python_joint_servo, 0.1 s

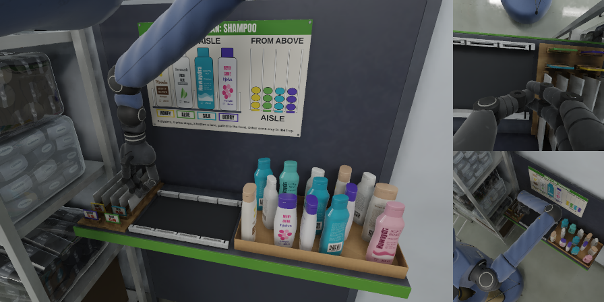R joints 96 12 -125 98 -55 2 85, 712 39 97, 0 3 -100, 0 100 3, 0, tips 0 -1 171, 15 6 177, -15 6 177. Torso joints 908. Base. Camera 59 -416 605, 87 23 -45, 24 -97 -2
arm.servo_j([1.682, 0.202, -2.175, 1.704, -0.952, 0.037, 1.475])
arm.gripper.move(0.000)
arm.move_thumb(0.000, -0.001, 0.171)
arm.move_index(0.015, 0.006, 0.177)
arm.move_middle(-0.015, 0.006, 0.177)
torso.move(0.908)
base.move(0.000, 0.000, 0.000)

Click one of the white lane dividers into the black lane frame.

arm.servo_j([1.684, 0.177, -2.160, 1.678, -0.965, 0.055, 1.480])
arm.move_thumb(0.000, 0.008, 0.166)
arm.move_index(0.015, -0.005, 0.170)
arm.move_middle(-0.015, -0.005, 0.171)
